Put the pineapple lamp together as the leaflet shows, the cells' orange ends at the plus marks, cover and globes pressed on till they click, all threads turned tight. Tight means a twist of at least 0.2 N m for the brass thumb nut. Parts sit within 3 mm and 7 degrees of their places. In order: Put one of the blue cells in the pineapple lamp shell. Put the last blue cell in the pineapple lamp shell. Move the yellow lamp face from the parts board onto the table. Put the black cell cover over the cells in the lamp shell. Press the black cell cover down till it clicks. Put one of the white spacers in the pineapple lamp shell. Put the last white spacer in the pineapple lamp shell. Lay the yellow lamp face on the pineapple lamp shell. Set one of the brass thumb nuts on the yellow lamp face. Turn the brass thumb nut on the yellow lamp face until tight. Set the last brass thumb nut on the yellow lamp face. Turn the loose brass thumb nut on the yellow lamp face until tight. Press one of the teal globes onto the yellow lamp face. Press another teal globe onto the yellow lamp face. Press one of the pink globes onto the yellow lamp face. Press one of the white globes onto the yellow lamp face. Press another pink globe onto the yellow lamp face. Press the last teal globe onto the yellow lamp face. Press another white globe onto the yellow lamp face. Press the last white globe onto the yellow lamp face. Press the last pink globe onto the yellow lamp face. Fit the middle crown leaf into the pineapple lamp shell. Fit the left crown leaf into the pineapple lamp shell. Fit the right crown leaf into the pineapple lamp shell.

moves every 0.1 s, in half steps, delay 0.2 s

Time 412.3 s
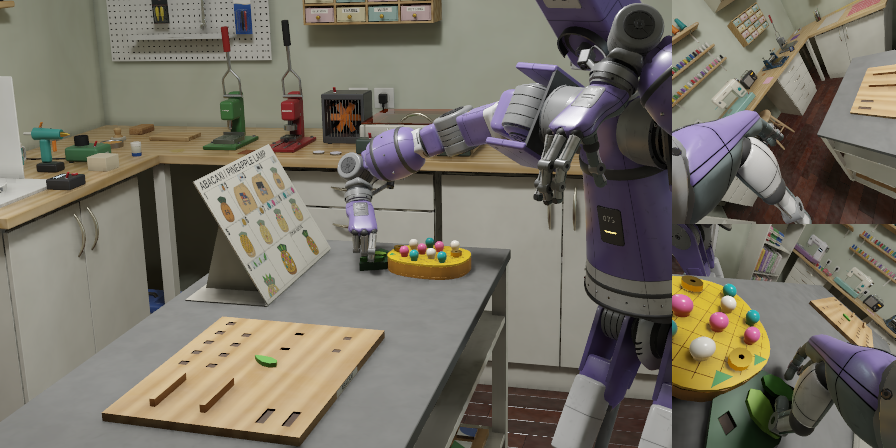C515 R511671805502600500503500400016t517525606i518567608m506545563r490543557e563595797 L576578582500600499580500560096t515512623i521394624m504394625r487393622e643580570

hold
R502484501t499495501i499504500m500499504r500499503
R502464494497502500500t499494501m500500506r500499505
R499446469497504500500t499498500m500500506r500499505
R494438439500508500500t500502499m500500506r500499505
R489448410500514500500m500499505r500499504
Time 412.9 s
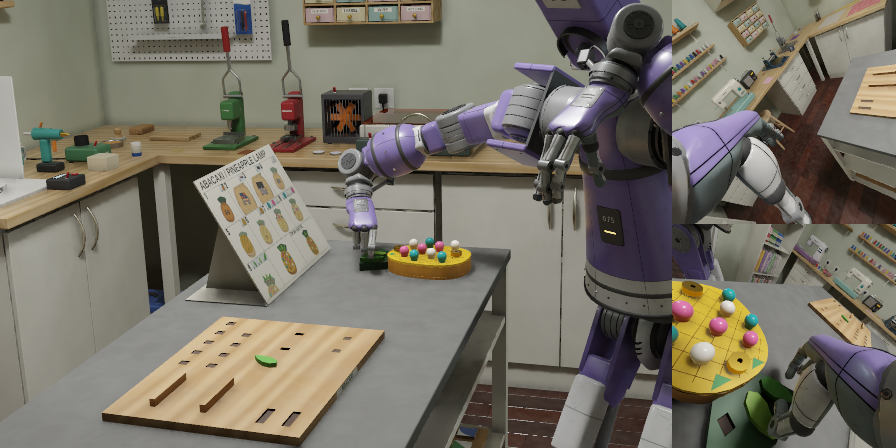C515 R511667805502600499503499400021t517521607i517570608m506544567r490542559e565593798 L576578582500600499580500559096t515512623i521394624m504394625r487393622e643580570

R485468389500518500500r500499503
R484486375497520500500
R483494367497520500500m500500501
R483498367497520500500r500500501
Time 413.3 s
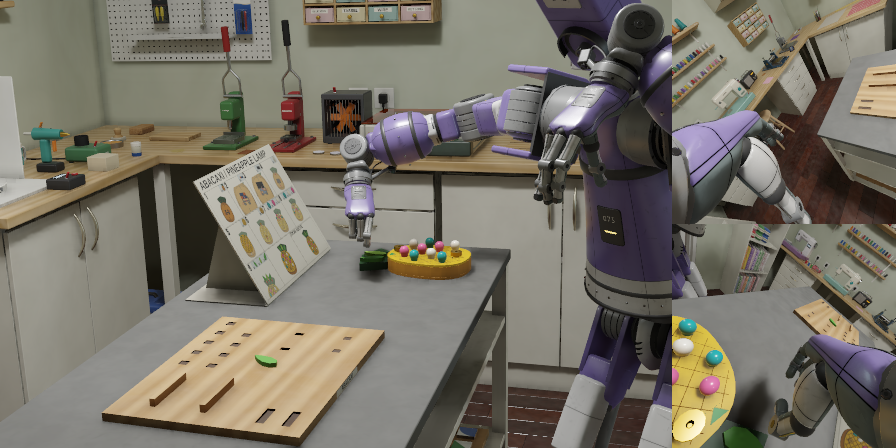C515 R509657789501600500494500400020t517522606i517571608m506544573r490541565e575589801 L576578582500600499580500560096t515512623i521394624m504394625r487393622e643580570

R482500368499520502500
R477502367499520502500e471494495
R473502367499520502500e450492489
R468500370499520502500e432484482
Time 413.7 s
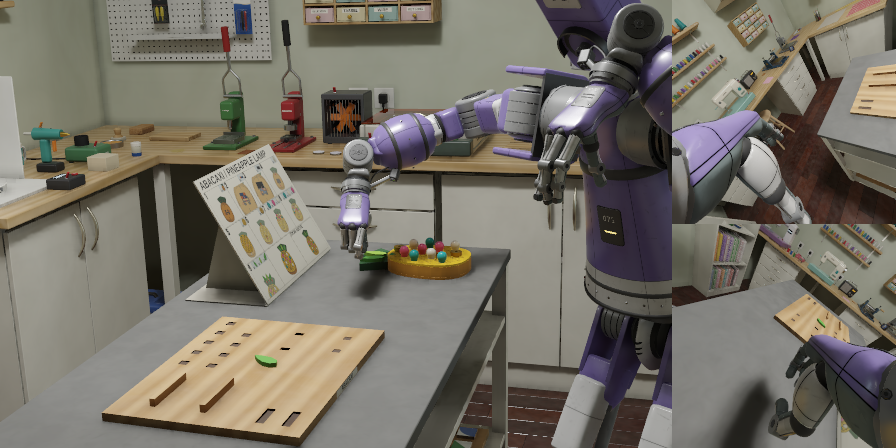C515 R506656762501600500480500402019t517523606i517571608m506544574r490540566e575587801 L576578582500600499580500560096t515512623i521394624m504394625r487393622e643580570

R462500368499522502500e414478473
R455500373499522502500e404478463
R451502372499520502500
R446502378499520502500
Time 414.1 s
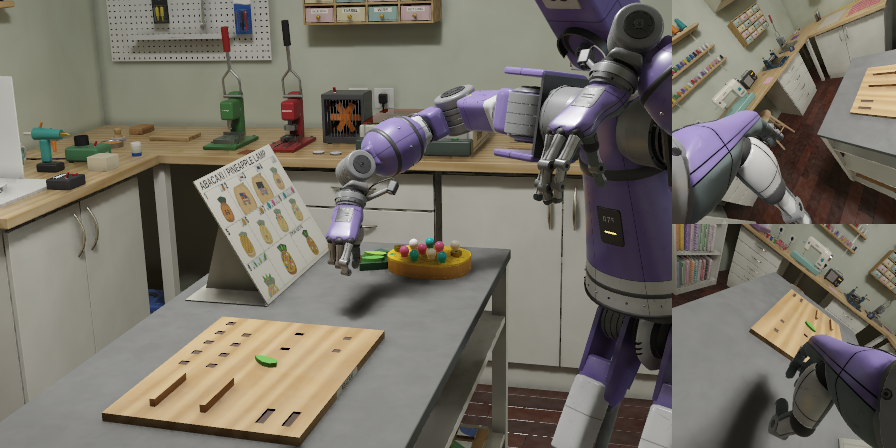C515 R500656738501600500468500405019t517523606i517571608m506544574r490540566e561584798 L576578582500600499580500560096t515512623i521394624m504394625r487393622e643580570

R439500378499522502500
R433500381500522500500
R429500383502520501500e401484396
R425500385500520503500e411482389
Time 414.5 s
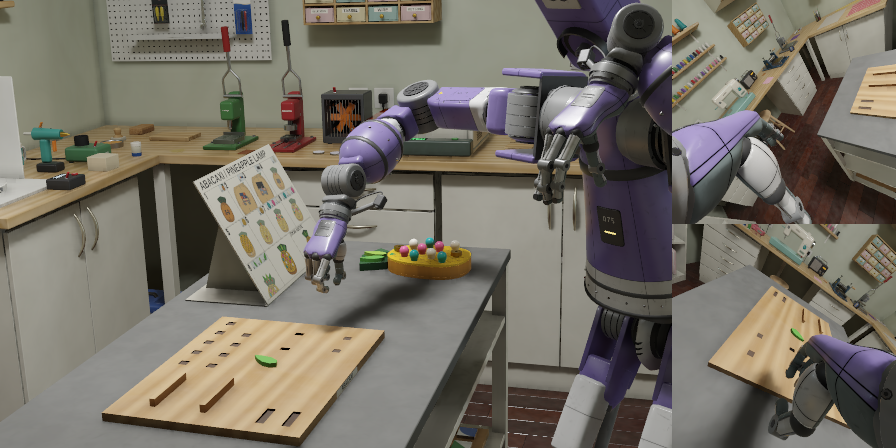C515 R488656710501600499452500412019t517523606i517571608m506544574r490540566e540579786 L576578582500600499580500560096t515512623i521394624m504394625r487393622e643580570

R424502387500520503500e422486382
R428508395500520503500e436496384
R428510397502520504500
R434520410502518504500
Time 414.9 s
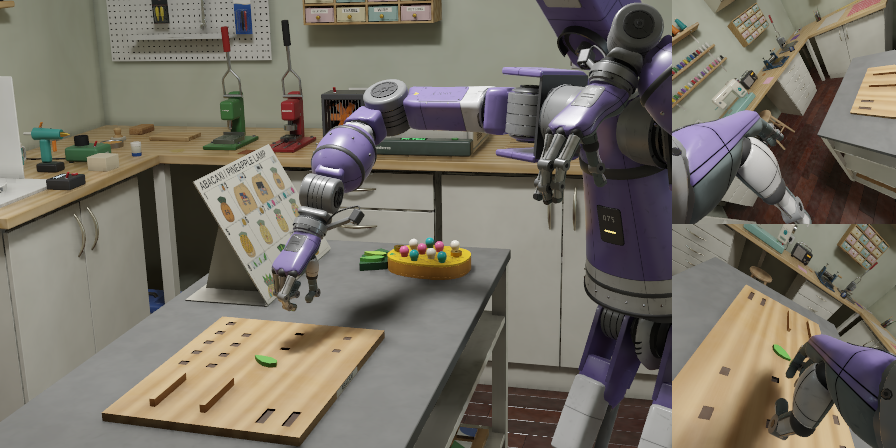C515 R476656689501600499442500418019t517523606i517571608m506544574r490540566e522576764 L576577582500600499580500560096t515512623i521394624m504394625r487393622e643580570

R445534424502514501500
R463542450500510503500
R477540474
R486524492
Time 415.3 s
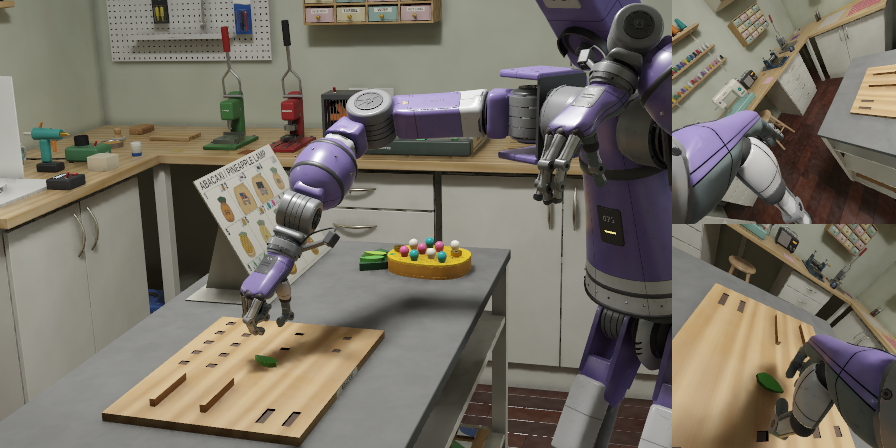C515 R462661667501600500431501427019t517523606i517571608m506544574r490540566e513579742 L576578582500600499580500560096t515512623i521394624m504394625r487393622e643580570

hold
hold
R499502502
R499504502500502500500
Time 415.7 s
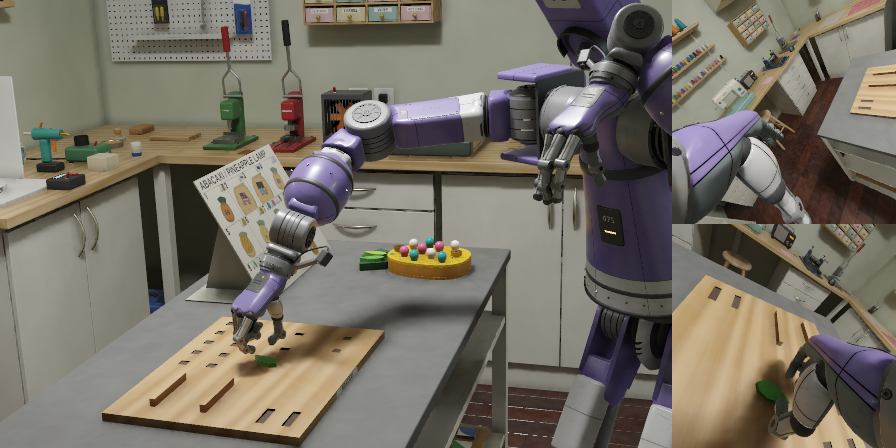C515 R459666664500600500430500429019t517523606i517571608m506544574r490540566e512583736 L576578582500600499580500559096t515512623i521394624m504394625r487393622e643580570

R501514498
R504524495500502500500
R505532497
R501528498
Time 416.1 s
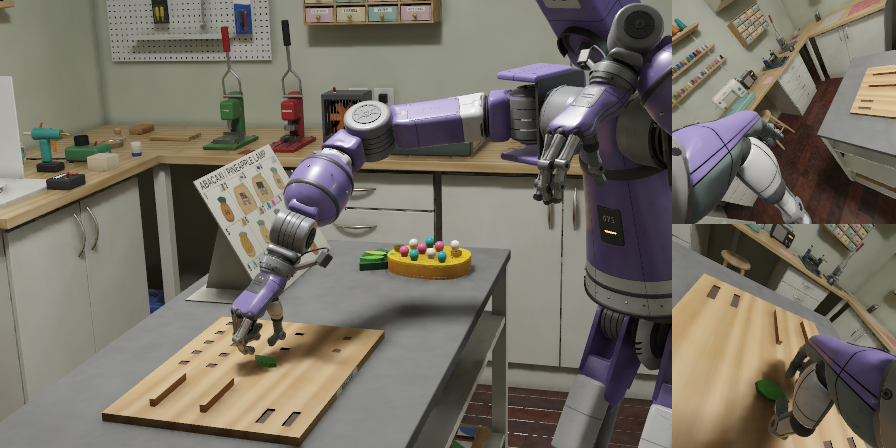C515 R459667664500600500429500429019t517523606i517571608m506544574r490540566e512583736 L576578582500600499580500559096t515512623i521394624m504394625r487393622e643580570

R500520500e499504489
hold
hold
hold
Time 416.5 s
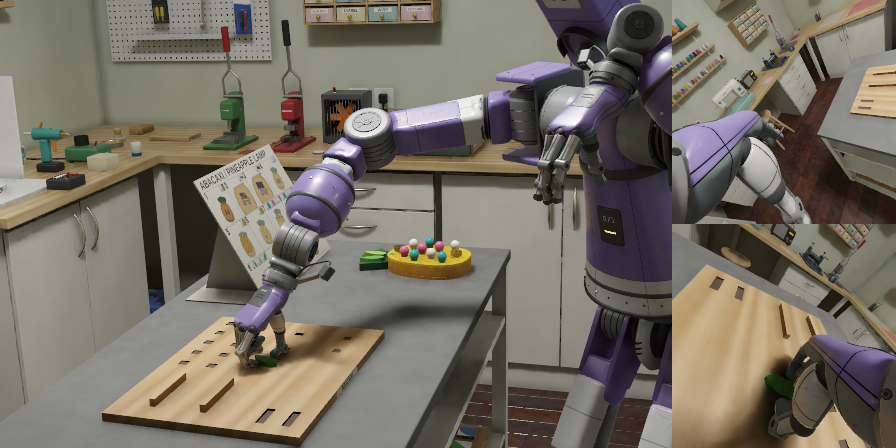C515 R460673663500600500429500430019t517523606i517571608m506544574r490540566e512586733 L576578582500600499580500560096t515512623i521394624m504394625r487393622e643580570

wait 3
R500502503
hold
hold
R500502500i499500500
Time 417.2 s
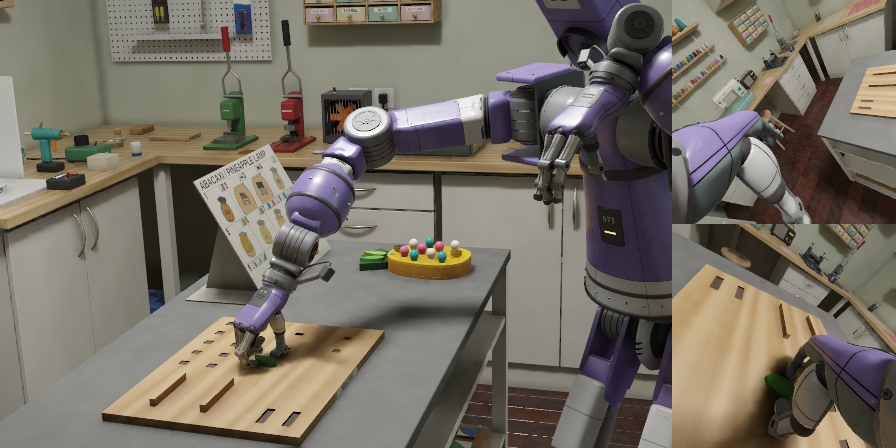C515 R460673663500600500429500430019t517523606i517571608m506544574r490540566e512585733 L576578582500600499580500560096t515512623i521394624m504394625r487393622e643580570

hold
Rt501505500i501495500
hold
Ri501495500
Ri500496500
Rt500501500i500496500
Rt500502500i500496500
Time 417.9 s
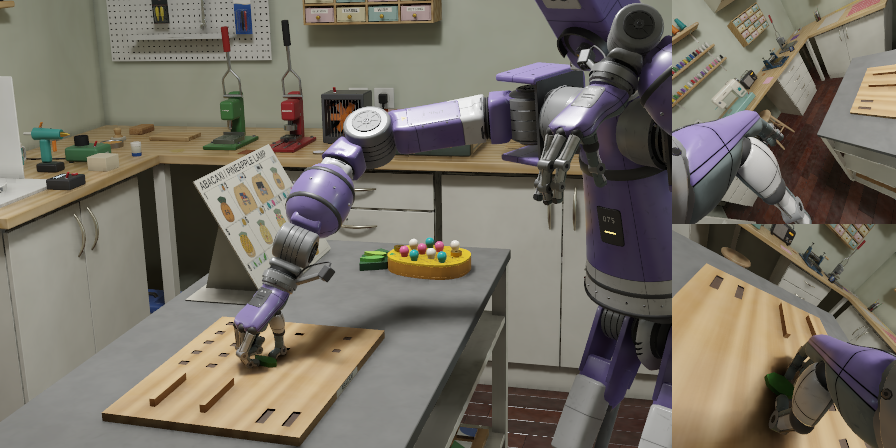C515 R460673663500600500429500430013t517527606i518566607m506544574r490540566e512585733 L576578582500600499580500559096t515512623i521394624m504394625r487393622e643580570

Rt500503500i500496500
Rt500500499i500500501
Rt500502499i500498499m500500499r500500499
Rt501504498i501496498m500500497r500500497
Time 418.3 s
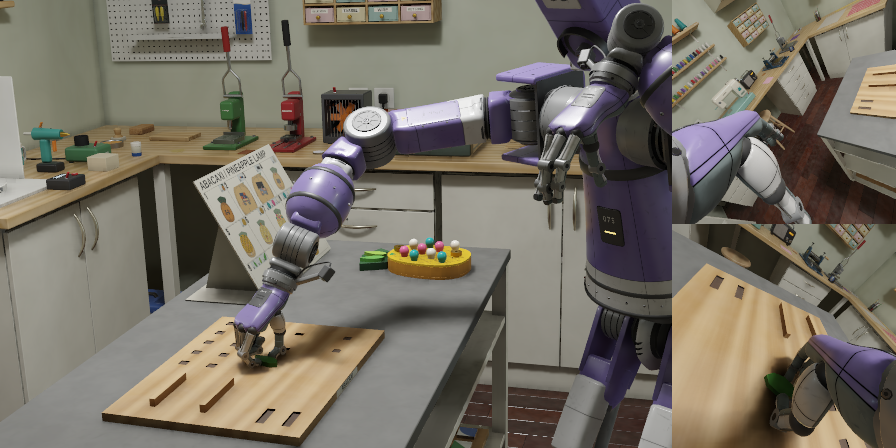C515 R460673663500600500429500430009t517529606i518562607m506544574r490540566e512585733 L576578582500600499580500560096t515512623i521394624m504394625r487393622e643580570

Rt501505498i501495497
Rt500506498i501494498m500500497r500500497
Rm500500497r500500497
Rt500503499i501495499m500500497r500500497
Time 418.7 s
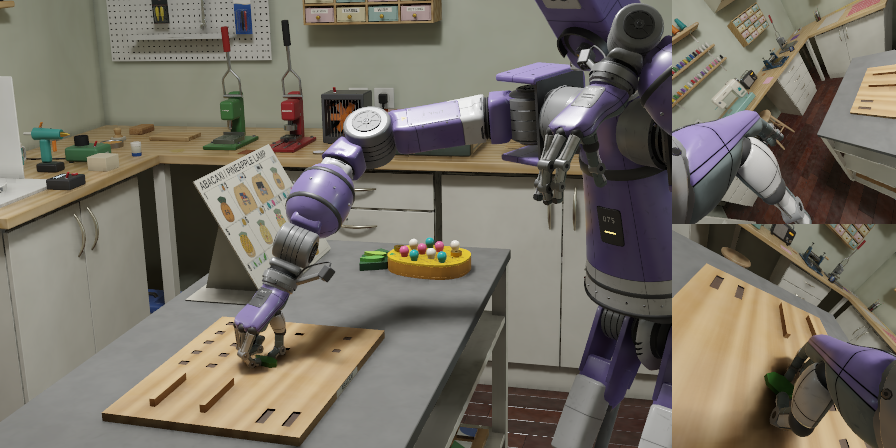C515 R460673663500600500429500430008t518530606i518562607m507544572r490540564e512585733 L576578582500600499580500560096t515512623i521394624m504394625r487393622e643580570

Rt500501499i501497499m500500497r500500497
R500490500m500500497r500501498
R500470500t500502499i501496499
R503444512500496500500r500501499
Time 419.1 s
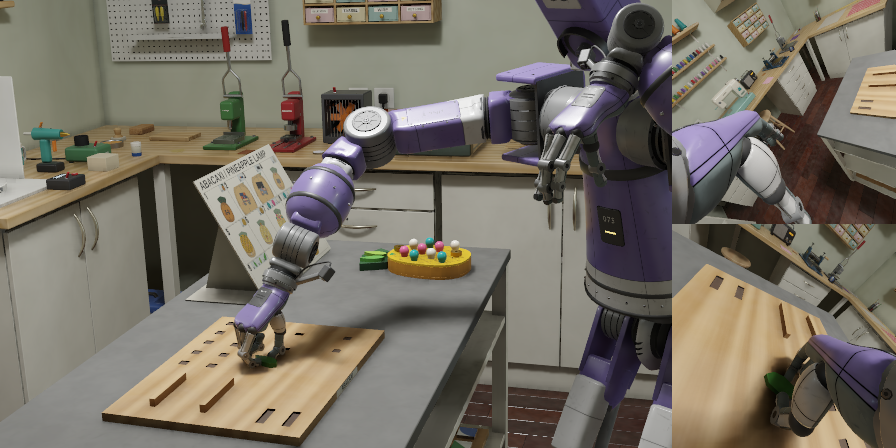C515 R460673663500600500429500430007t518530606i518562608m507544568r490540560e512585733 L576578582500600499580500559096t515512623i521394624m504394625r487393622e643580570

R510428536500488500500i500496498
R522434569501478498500
R532452599501468498500i500495498
R537476621501462498500t500503498i501495498m500501499
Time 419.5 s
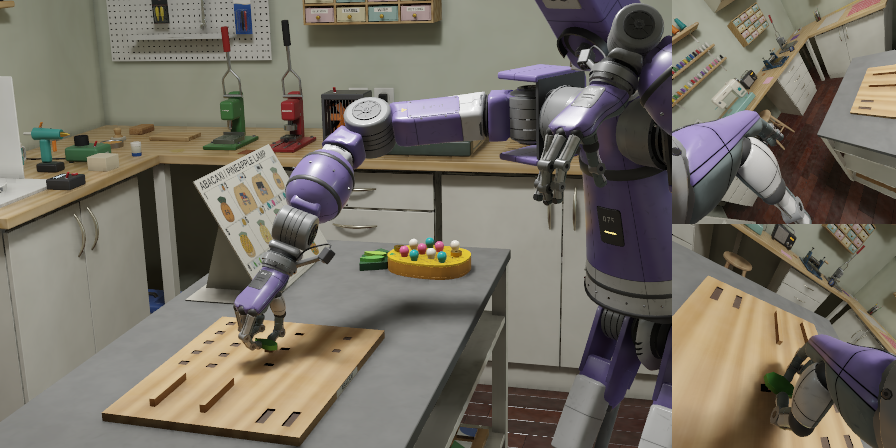C515 R460663666500600500431500427007t518530607i518562608m507544566r490542558e513580740 L576578582500600499580500559096t515512623i521394624m504394625r487393622e643580570

R538490629500458500500t500504498m500501498r500501499
R541496632500458500500i501494497m500501498r500501498
R541500632500458497500t500505498i501493497m500500498
R543502633500460497500
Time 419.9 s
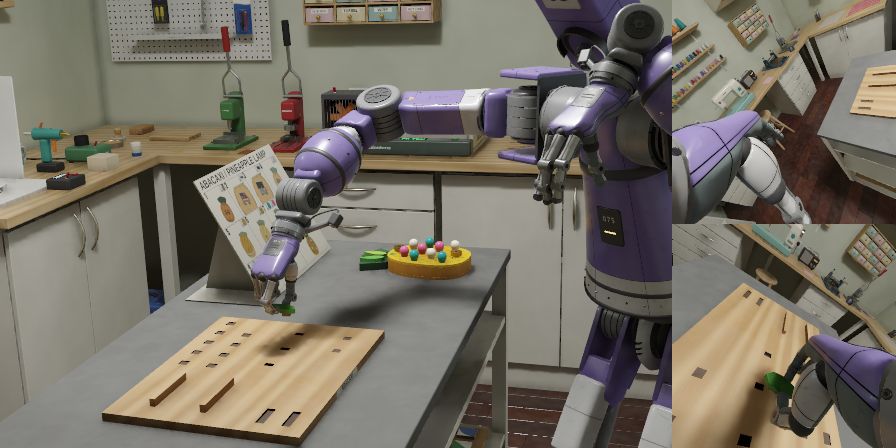C515 R467657689499600501452500412008t518531606i518562608m507545565r490542558e521579763 L576578582500600500580500559096t515512623i521394624m504394625r487393622e643580570

R542502635500464497500m500500499
R544500634501470498500
R546500633501478498500
R546502636501486498500
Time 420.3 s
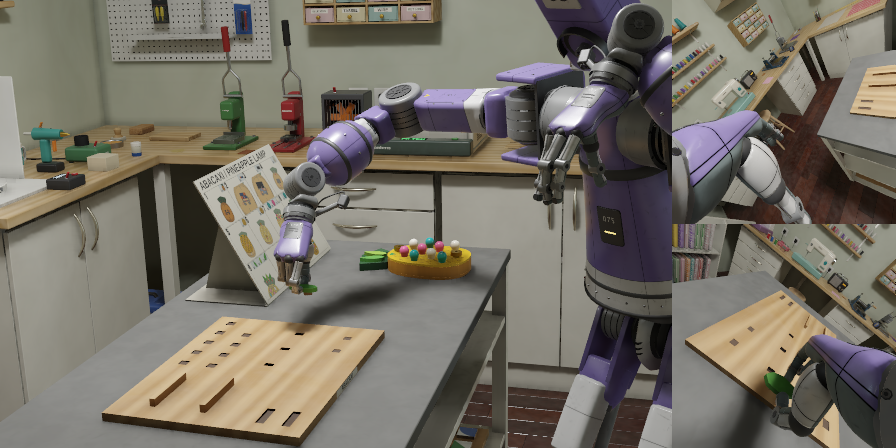C515 R476656716499600500477500403008t518530607i518562608m507545563r490543556e534580780 L576578582500600500580500559096t515512623i521394624m504394625r487393622e643580570

R546502633e572496551
R549500635501502498500e580500550
R551500629498508499500
R549500628498518499500
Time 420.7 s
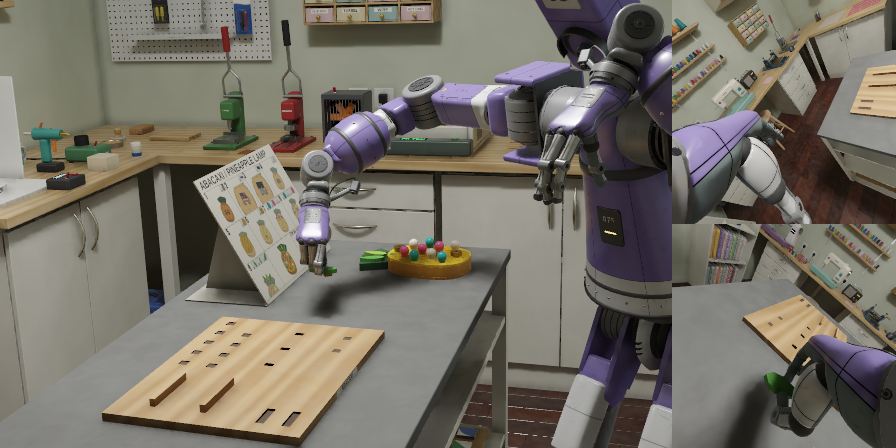C515 R486656743499600500488500401008t518530607i518562608m507545563r490543556e548578791 L576578582500600499580500560096t515512623i521394624m504394625r487393622e643581570

R554504632501526498500t499504498i501494497r499501499
R552500628501532498500t499503498i501495497
R553500626501538498500t500501499i501497498m500500501r500500501
R555500625501544498500t500501499m500500502r500499502
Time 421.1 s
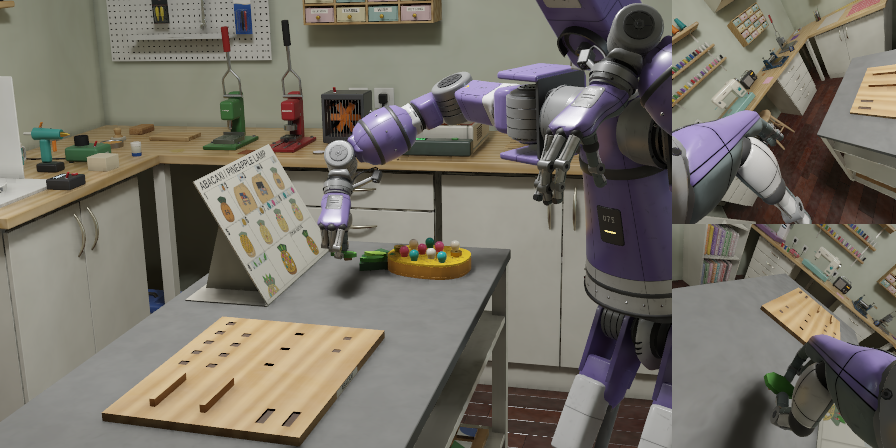C515 R497656770499600500477500403008t518530607i518562608m507545563r490543556e565577800 L576578582500600499580500559096t515512623i521394624m504394625r487393622e643580570

R557500629500548500500m500499503
R554504622500546500500r500499502
R551512616500544500500
R545522604500540500500i500496499m500500501
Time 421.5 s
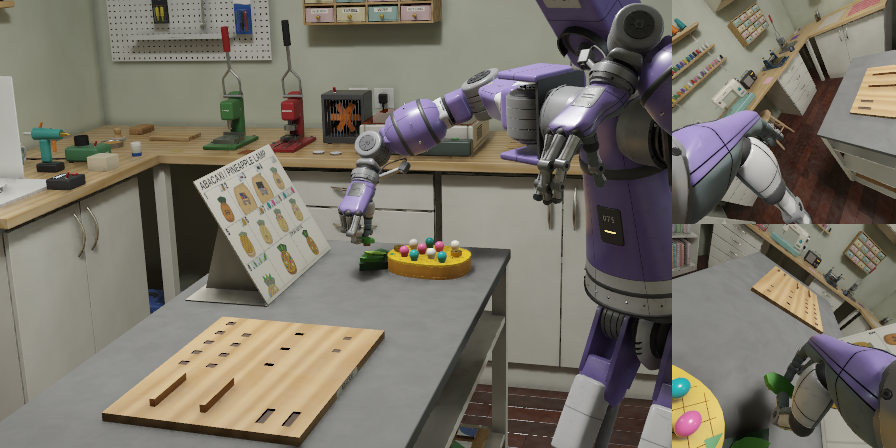C515 R508656796500600500449500414008t518530607i518562608m507544565r490543557e581577803 L576578582500600499580500559096t515512623i521394624m504394625r487393622e643580570

R541538593501534498500
R528546565503524500500
R516550538503514500500t500502499i501495498
R504538514t500503498i501495497m500500499r500500499
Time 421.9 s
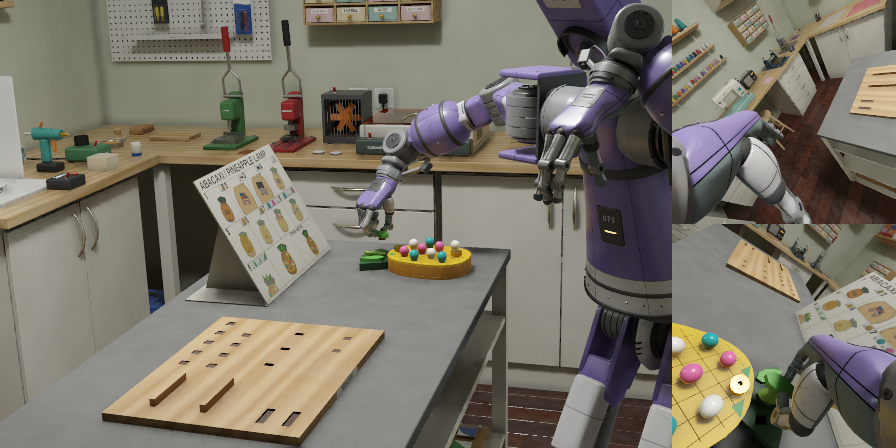C515 R518661818500600499427499432007t518530607i518562608m507544566r490542559e590581803 L576578582500600499580500559096t515512623i521394624m504394625r487393622e643580570

R500518503500502500500t500502499i501495498
Rt500501499i501496498
R500500500r500500501
Rm500500501
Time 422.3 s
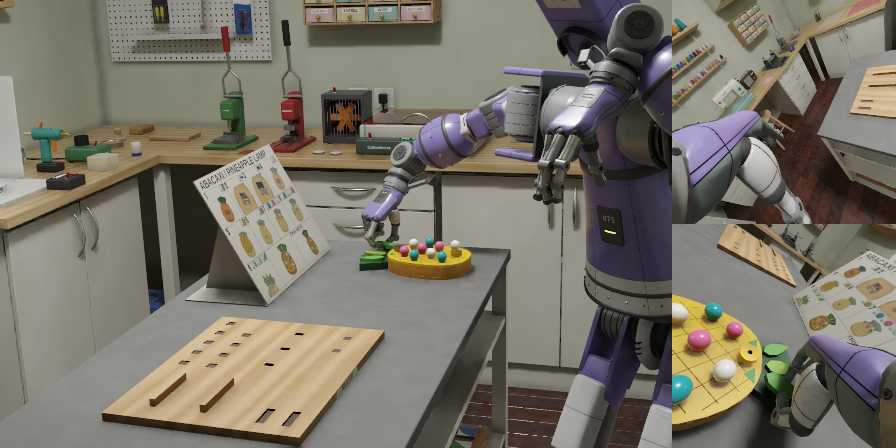C515 R520668823500600500422500437007t518530607i518562608m507544566r490542558e589587803 L576578582500600499580500560096t515512623i521394624m504394625r487393622e643580570

hold
R499502502
R496504502500498500500
R496506502500496500500
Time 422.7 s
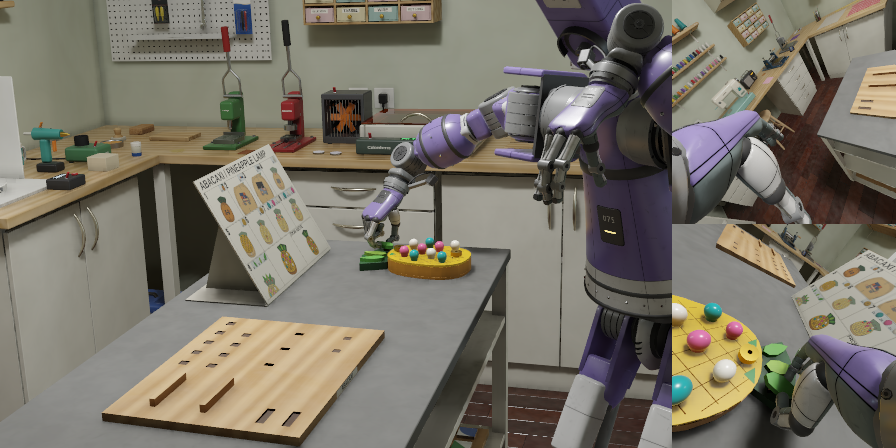C515 R520668823500600500422500437007t518530607i518562608m507544566r490542559e589587803 L576578582500600499580500560096t515512623i521394624m504394625r487393622e643580570

R497508500e497516498
R500508500e502516497
R500506500e505516497
R500506500e502510497
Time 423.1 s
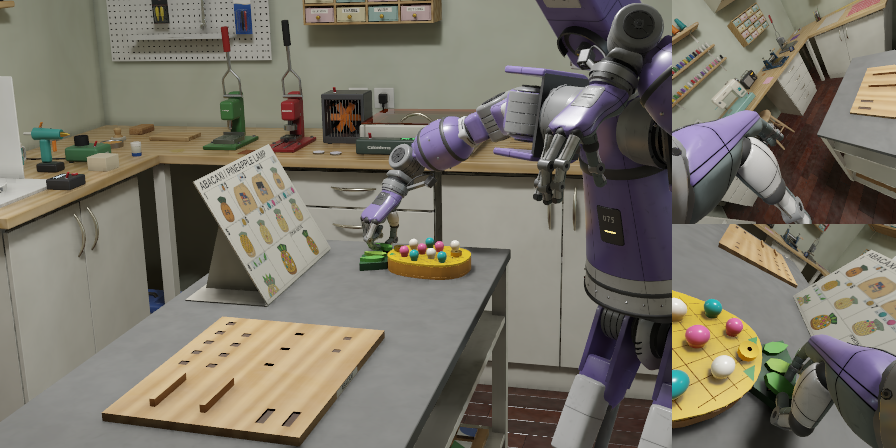C515 R519670823500600500423500436007t518530607i518562608m507544567r490542559e588589803 L576578582500600499580500559096t515512623i521394624m504394625r487393622e643580570

R500504500e501506498
Re501506498
R500504500t499502499
Rt500503498m500500499r500500499
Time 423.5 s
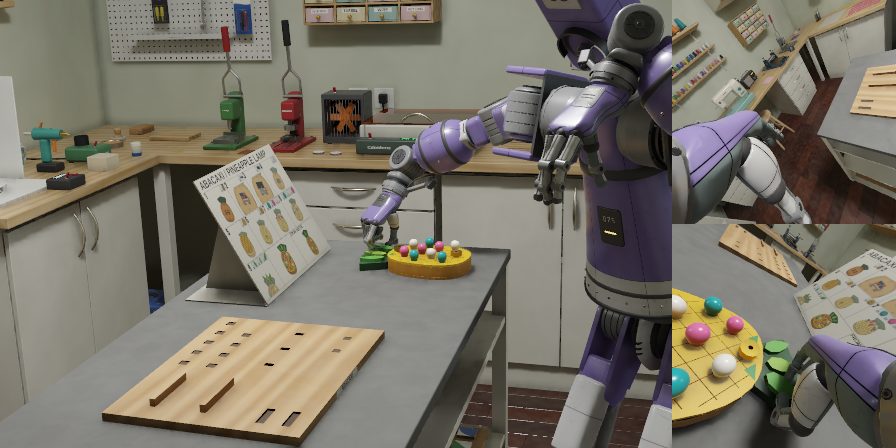C515 R519670823500600500423499436008t518530607i518562608m507544567r490542559e588591802 L576578582500600499580500560096t515512623i521394624m504394625r487393622e643581570

Rt500504498i501495498m500501498
R502504501501500498500i501494498r500501498
R500500500500500500500m500501498r500501498
Rt500504498i501494497m500500498
hold
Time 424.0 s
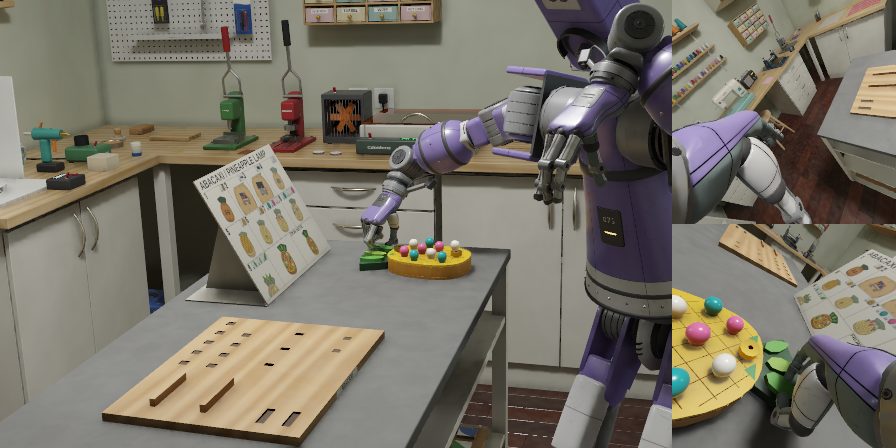C515 R519670823500600500423499436008t518530607i518562608m507545565r490542558e589592802 L576578582500600499580500559096t515512623i521394624m504394625r487393622e643581570

hold
Rt500503499i501496499
Rt500501500i500499500
Rt500499500i500501500
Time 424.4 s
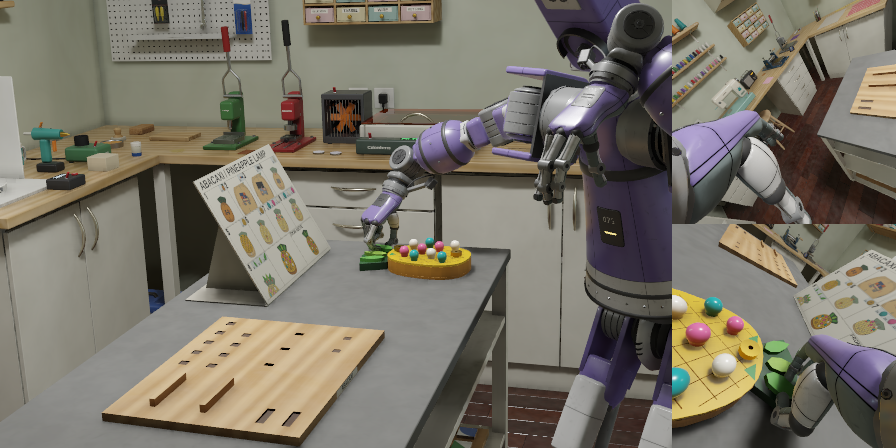C515 R519670823499600499423499436008t518530607i518562608m507545563r490543556e589592802 L576578582500600499580500559096t515512623i521394624m504394625r487393622e643581570

Rt500498500i500502500
Rt500497500i500502499
Rt500497501i500503500
Rt500497500i500503500
